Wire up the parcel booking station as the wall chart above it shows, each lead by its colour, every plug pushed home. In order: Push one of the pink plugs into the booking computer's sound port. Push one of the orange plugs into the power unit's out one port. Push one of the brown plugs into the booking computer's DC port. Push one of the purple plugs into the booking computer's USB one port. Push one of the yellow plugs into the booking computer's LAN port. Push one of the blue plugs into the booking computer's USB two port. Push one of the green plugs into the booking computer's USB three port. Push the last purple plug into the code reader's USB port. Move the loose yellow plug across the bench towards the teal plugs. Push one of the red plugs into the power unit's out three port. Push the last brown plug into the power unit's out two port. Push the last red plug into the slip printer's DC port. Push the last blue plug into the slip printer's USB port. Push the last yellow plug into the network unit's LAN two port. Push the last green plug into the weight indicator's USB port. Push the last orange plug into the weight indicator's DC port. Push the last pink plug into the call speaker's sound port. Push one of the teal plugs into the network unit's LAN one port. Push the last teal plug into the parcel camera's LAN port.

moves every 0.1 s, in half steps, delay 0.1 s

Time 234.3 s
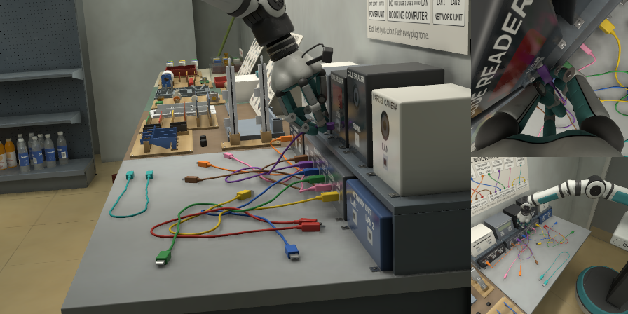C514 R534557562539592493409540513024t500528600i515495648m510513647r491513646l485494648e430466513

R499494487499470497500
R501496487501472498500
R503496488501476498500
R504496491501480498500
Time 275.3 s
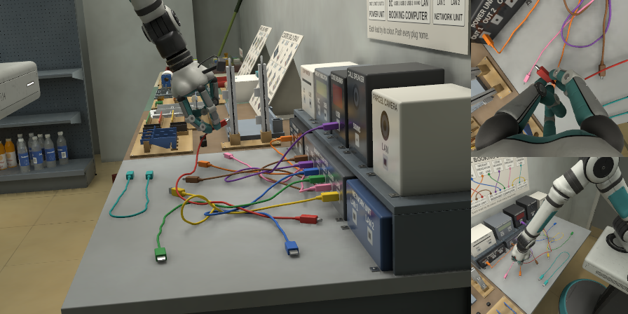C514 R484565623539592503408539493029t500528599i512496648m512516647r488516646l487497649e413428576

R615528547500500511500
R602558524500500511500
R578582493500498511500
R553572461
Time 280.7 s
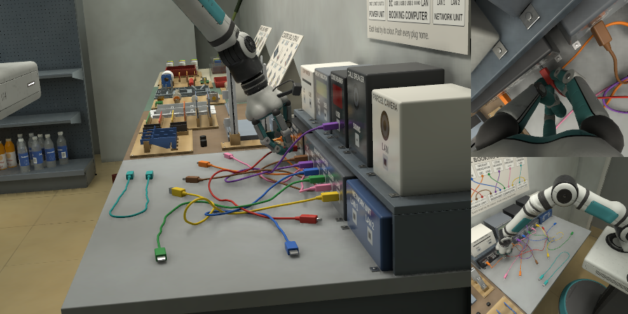C514 R521581624541591502409541496028t500528599i512500648m510516648r490516648l487499648e434454579

Ri488500493m495492495r503494496l513500493
hold
hold
Ri497496499m499494500l505497498
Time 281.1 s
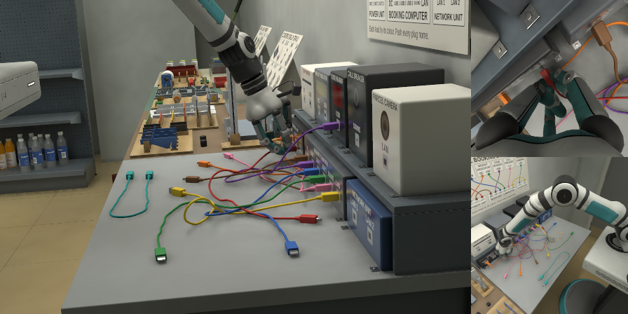C514 R521581624541591502409541496026t500528599i511499647m509515647r490515647l487498648e434454579

Ri496494499m500493500l508496497
Ri493494498m500492500l511495496
Ri490495497m498492498l513497494
R500496500i488498495m496493496r502497498l514499493
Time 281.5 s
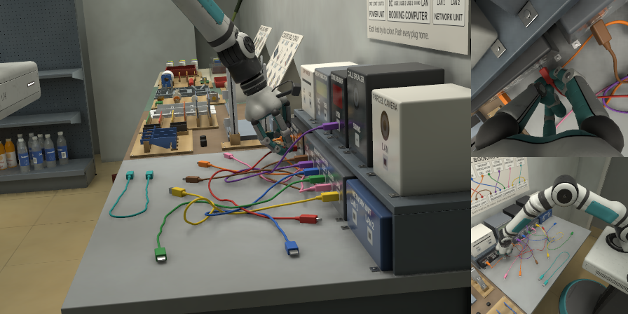C514 R520581624541591502409541496023t500528600i513494649m511511648r491512645l488495648e434454579

Ri486500493m495496496r502496498l513501493
R503496499
R506496500501496498500
R511496500502492496500i496504498m498501499l502504499
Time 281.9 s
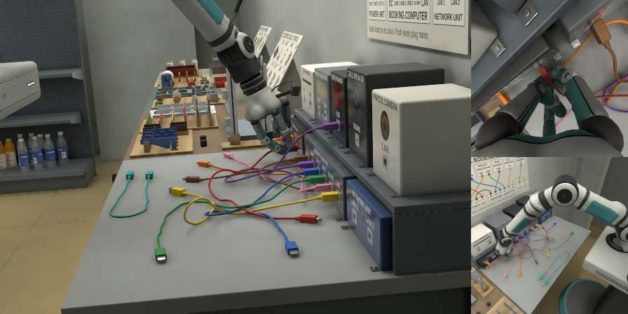C514 R520581624541591502409541496021t500528599i512494649m510511647r491511645l489494648e434454579

R514496502500492494500i494506496m496502498l504506497
R516494502501496492500i492506495m495502498l506507496
R519492501503500488500i490503494m494498496l508504495
R520490499502500486500i487498494m494492495l510501495
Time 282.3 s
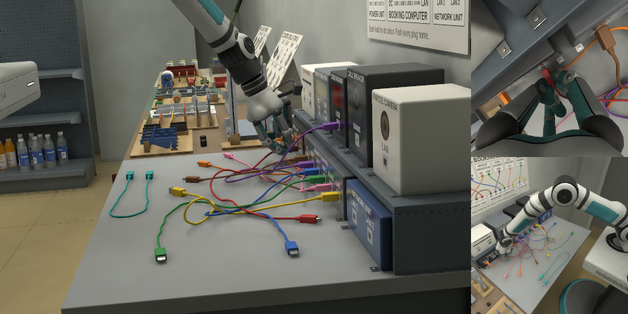C514 R522581625544590503410544492028t500528600i513501647m509518648r490515646l487500648e434454579

R517490500i486495493m497488495l512497494
R513490499502500494500
R511490500
Ri496495499m499492499l505495498
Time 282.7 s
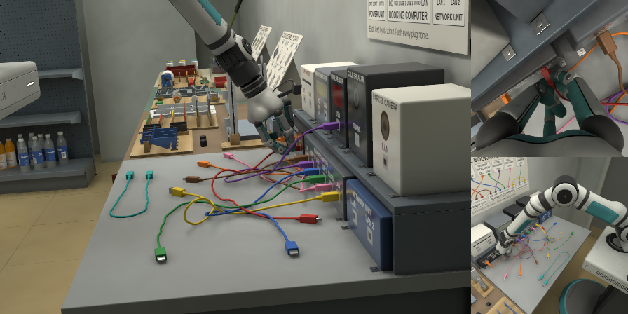C514 R523580624548588504412548493027t500528599i512500647m509516647r490515646l487500648e434454579

Ri495493499m501492500l508493497
Ri504494501m505503500r497505500l496494501
Ri505496501m505504500r496504500l495497501
Ri506499501m504504500r495504500l493502501
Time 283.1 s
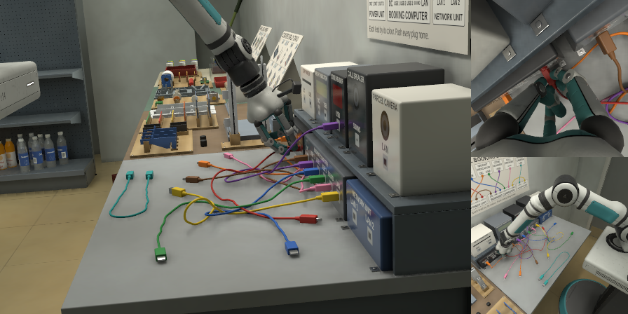C514 R524580625548588504413548493032t500528600i514495648m513519649r489518647l487494648e434454579

Ri507502500m502506499r495504499l493503500
Ri507503500m501506499r496504499l493503500
Ri507502500m499502499r498503500l496501500
Ri504499499m500499499l499498499
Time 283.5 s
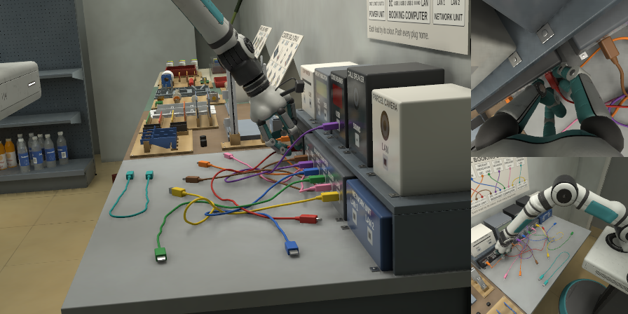C514 R525579625549587504413549493041t500528599i521498648m516525648r483523646l479498648e434454579

R498498499i500496499l501496499
Ri498496499m501499499
Rl500498499
hold
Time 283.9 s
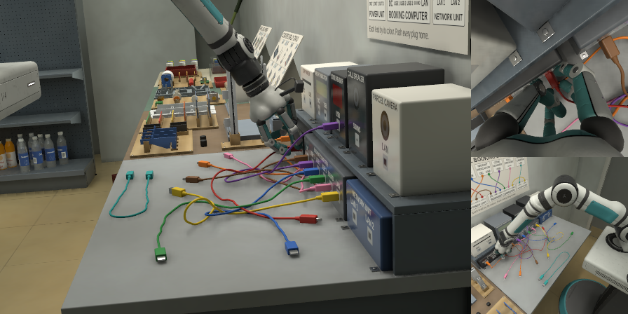C514 R525580625549587504413549493041t500528599i522494647m516523647r483524646l479494646e434454579

Ri498498500
Ri498497499
R491492496i498497499
R472480495t500500501i498497499
R457464493504506500500i500499500
R456452491512522503500i501501500l500499500
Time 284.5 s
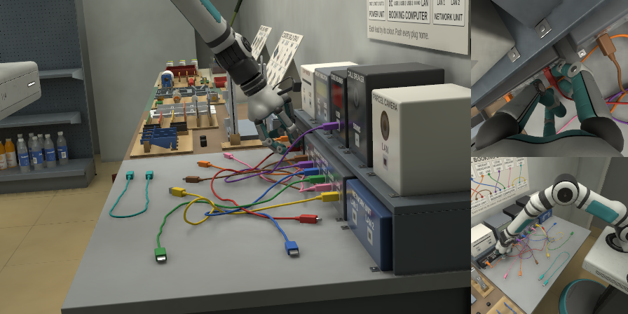C514 R521577625549587505413549493041t500528600i519491646m516523647r483524646l479494646e431449578

R460454486519542506500i502502501
R465470479527558509500
R467486476532566513500
R467494474532570513500
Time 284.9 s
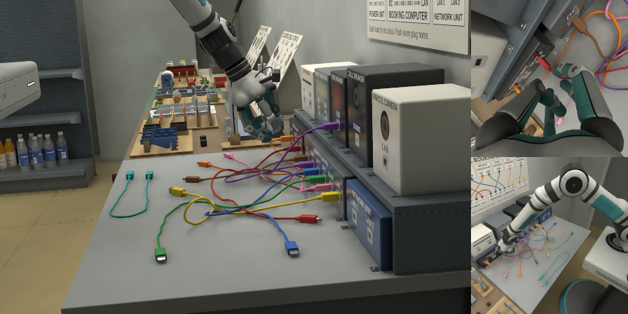C514 R513570622546589503415543530041t500528600i521493647m516523647r483524646l479493646e427441576

R467498474530570512500
R467502474528570511500
R470502473528572511500
R468502472525572512500
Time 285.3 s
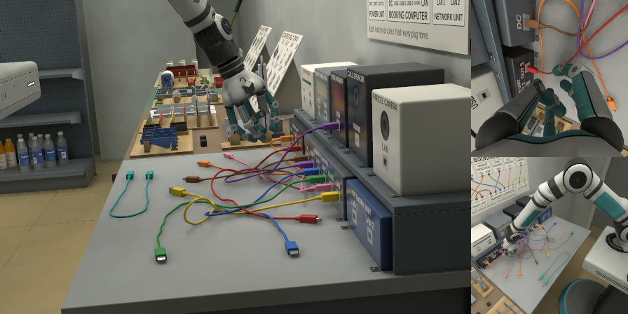C514 R507570616539592501441525576041t500528600i521493647m516523647r483524646l479493646e426437574

R468502472523572512500
R468502472524572510500
R467502474522574509500
R467502474521574511500
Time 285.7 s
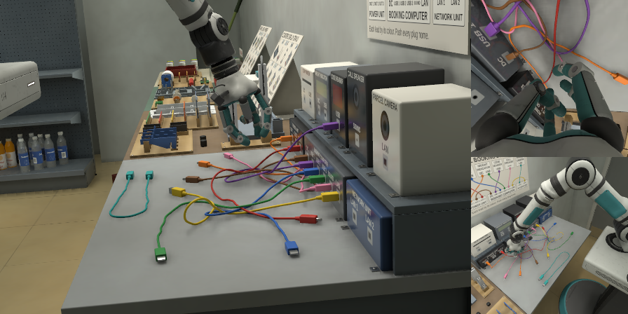C514 R500571611531595499488505599041t500528600i521493647m516523647r483524646l479493646e425435572

R470502473520574510500
R471502471520574510500
R470504473517574511500
R469504475515574510500
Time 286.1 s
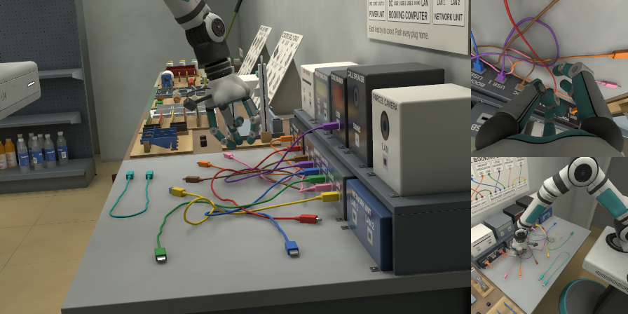C514 R494572605523597498542492590041t500528600i521493647m516523647r483524646l479493646e424433569

R469502475515576510500
R468502472513576510500
R468502472511576509500
R470504473511576509500
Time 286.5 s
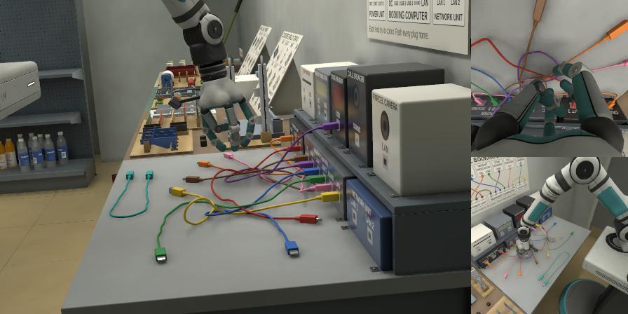C514 R487573600514599497584490553041t500528601i521493647m516523647r483524646l479493646e424431567

R470504473511576511500
R470502473508576512500
R470502473506574511500
R469502475506574511500
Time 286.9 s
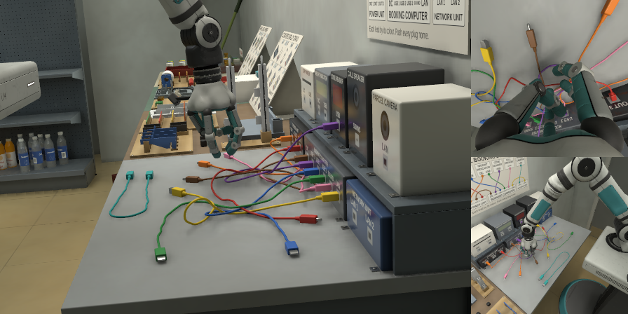C514 R481574594505600498600495499041t500528600i521493647m516523647r483524646l479493646e424430564

R476502479505562509500
R487500488502534505500
hold
R499498497
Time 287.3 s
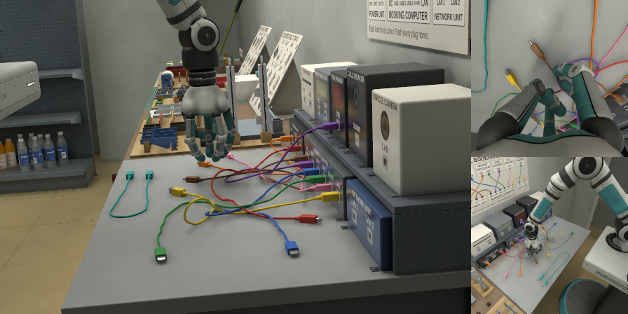C514 R477575591500600500593500463041t500528601i521493647m516523647r483524646l479493646e424429562

hold
hold
hold
hold
hold
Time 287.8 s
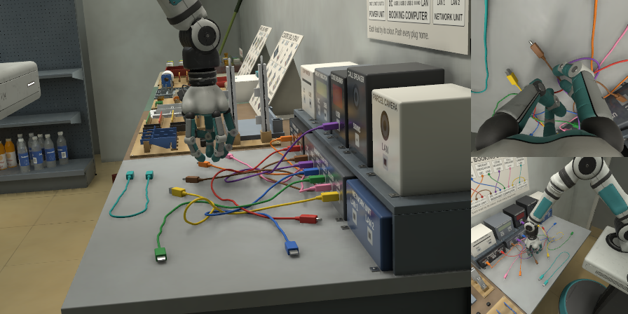C514 R477575591499600500593500464041t500528600i521493647m516523647r483524646l479493646e424429562

hold
R499500497
hold
hold
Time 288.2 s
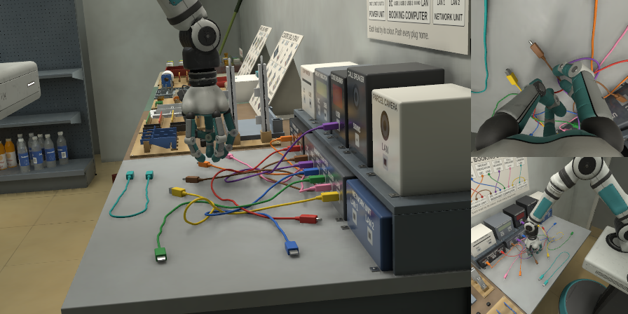C514 R477575591499600500593500464041t500528600i521493647m516523647r483524646l479493646e425430562

hold
Rm497494500r503495501
hold
Rm496494500r503495501
Rr503496499
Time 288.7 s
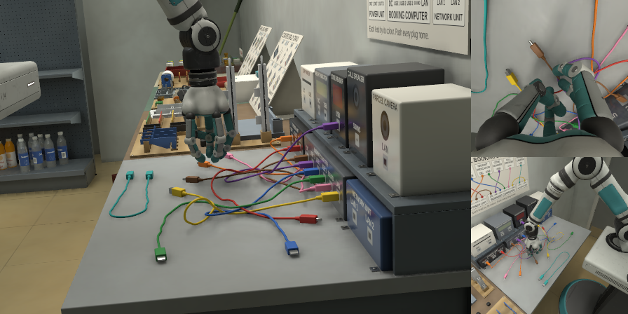C514 R477575591499600500593500464034t500528601i521493647m514518647r486519647l479493646e424430562

hold
hold
Rr501499500
hold
hold
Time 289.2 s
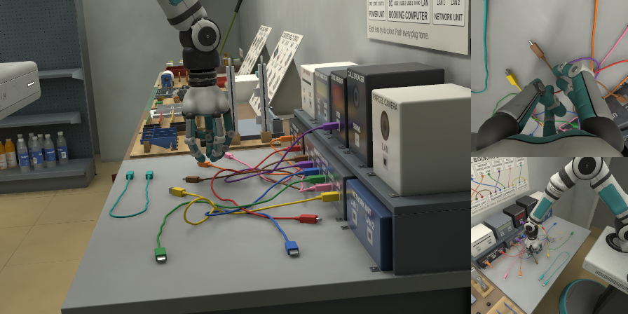C514 R477575591499600500593500464030t500528601i521493647m512516647r488517647l479493646e424430562

hold
R472520510
R451542519
R459550516
